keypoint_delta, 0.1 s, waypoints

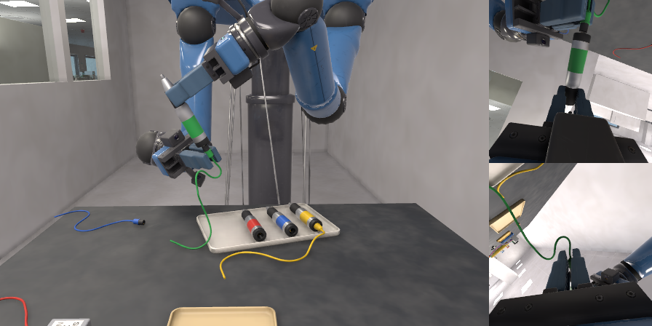R -63 141 618, 63 -8 -78, 67 -46 58, 10. L -106 30 589, -82 57 8, 2 17 -98, 19. Camera 1158, 0 24 97, 100 1 0

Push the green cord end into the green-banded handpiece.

R497494498507497507494507495 L501500499499497520500503482
